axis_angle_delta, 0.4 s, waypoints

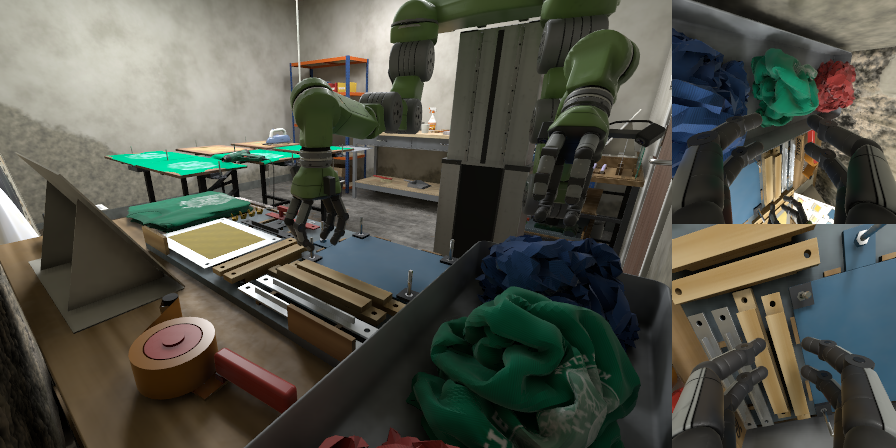R 616 -86 106, -1 -2 -100, -98 21 0, 39, tips 19 -27 146, 18 28 147, -18 28 146, -18 -28 146. L 520 289 227, 64 1 -76, 76 1 65, 49, tips 18 33 146, 18 -32 146, -18 -32 146, -18 33 146. Base. Camera 1051 349 356, -71 -62 -33, -66 75 -1

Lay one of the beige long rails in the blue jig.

right position: 0.3 0.6 -3.1; rotation: 0.09 0.01 1.00 12.1; gripper: 3.9; thumb: 0.0 0.0 0.0; index: 0.0 0.0 0.0; middle: 0.0 0.0 0.0; ring: 0.0 0.0 0.0
left position: 0.0 0.0 0.0; gripper: 4.9; thumb: 0.0 0.0 0.0; index: 0.0 0.0 0.0; middle: 0.0 0.0 0.0; ring: 0.0 0.0 0.0
base: 0.0 0.0 0.0
